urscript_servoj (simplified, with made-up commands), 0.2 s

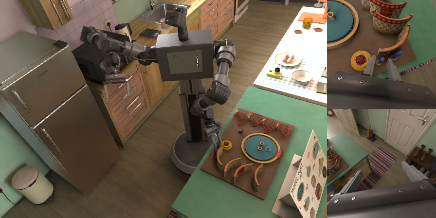R joints 6 119 23 143 -52 -3 -46, 445 -389 540, 76 13 -64, 34 -91 22, 110. L joints 88 -8 -144 111 -74 -38 69, 467 166 100, 51 31 -80, 51 -86 0, 32. Torso joints 898. Base. Camera 1461 110 1437, -69 -17 -70, -9 98 -15
right: servoj([0.1014, 2.0688, 0.4023, 2.4976, -0.9144, -0.0604, -0.8089])
right: rq_move(0)
left: servoj([1.5351, -0.1387, -2.5187, 1.9370, -1.2962, -0.6596, 1.2123])
left: rq_move(181)
set_torso([0.898])
set_base([0.000, 0.000, 0.0000])

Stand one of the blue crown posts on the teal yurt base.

right: servoj([0.1059, 2.0676, 0.4020, 2.4957, -0.9166, -0.0565, -0.8105])
left: servoj([1.5203, -0.1233, -2.5231, 1.9063, -1.2759, -0.6737, 1.1715])
set_torso([0.897])
set_base([0.000, 0.000, 0.0001])
